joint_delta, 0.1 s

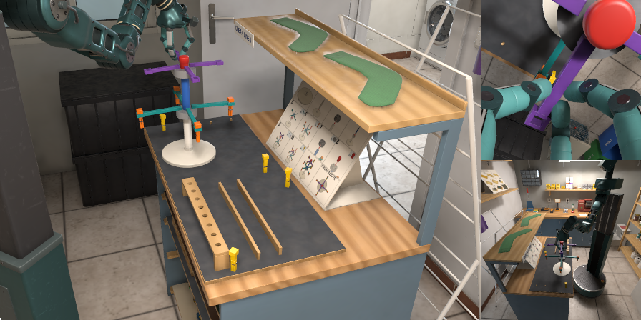R joints -13 52 77 -33 -99 -138, 643 72 335, 4 0 -100, -74 67 -3, 12, tips 0 -18 152, 10 6 151, -11 6 151. Torso joints 837. Base. Camera -600 -793 834, 77 39 -51, 46 -89 1

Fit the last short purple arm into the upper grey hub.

R500496499500504503488t500506497i499496499m500496499
